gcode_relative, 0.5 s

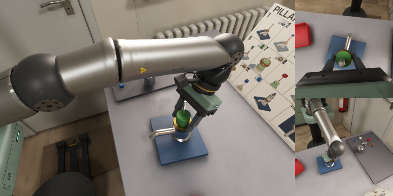R 674 -57 98, -42 -9 -90, -22 98 0, 54. Base. Camera 527 -292 530, 13 63 -76, 95 -31 -9

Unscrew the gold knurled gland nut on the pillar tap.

G91 G1 X0.0 Y0.2 Z-0.6 A-0.1 B0.2 C13.9 S44.3
